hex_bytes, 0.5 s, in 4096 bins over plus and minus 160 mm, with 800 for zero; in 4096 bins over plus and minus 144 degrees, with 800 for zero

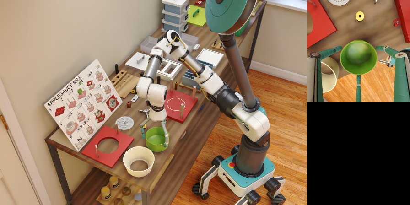R 23 1275 1097, 0 100 -1, 100 0 6, 125, tips 0 -69 200, 60 35 200, -60 35 200. Base. Camera 2119, 0 69 73, 100 0 0

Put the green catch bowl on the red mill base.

7FF8008188008008007248008B37FB71C77C7FE8E477C7FE800800800
